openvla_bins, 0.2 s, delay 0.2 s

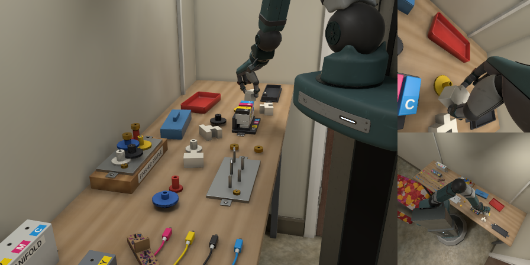R 181 -142 1368, 24 81 53, -61 -29 73, 24, tips 16 19 124, 15 73 125, 6 45 63. Base. Camera 499, -3 -92 -40

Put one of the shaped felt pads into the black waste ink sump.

128 128 128 128 128 128 25 128 128 128 128 128 128 128 128 128 110 128 135
